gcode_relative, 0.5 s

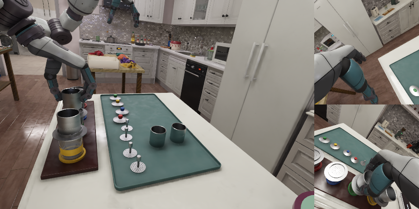R 572 -255 149, 1 0 -100, 100 -4 1, 45, tips 22 24 153, 30 89 154, 6 89 154. L 818 189 384, 0 0 -100, -100 0 0, 119, tips 22 14 152, 30 -130 154, 6 -130 154. Camera 607 -798 353, 39 83 -39, 92 -38 11

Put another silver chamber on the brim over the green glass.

T1 G91 G1 X-0.9 Y-0.2 Z-15.9 A0.0 B0.0 C0.0 S30.5
